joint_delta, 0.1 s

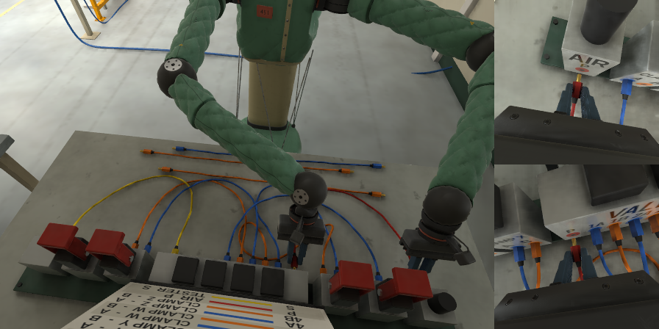R joints 83 5 -90 62 -122 70 -118, 1025 152 54, 50 1 -87, 2 -100 0, 17. L joints 94 50 -109 77 -102 50 -144, 1015 463 53, 50 2 -87, 3 -100 0, 17. Torso joints 618. Base. Camera 1254 53 764, -59 -8 -81, -15 99 1

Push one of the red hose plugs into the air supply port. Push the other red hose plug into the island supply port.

R500501500501500500500483 L500499500500500501501483 B500500500
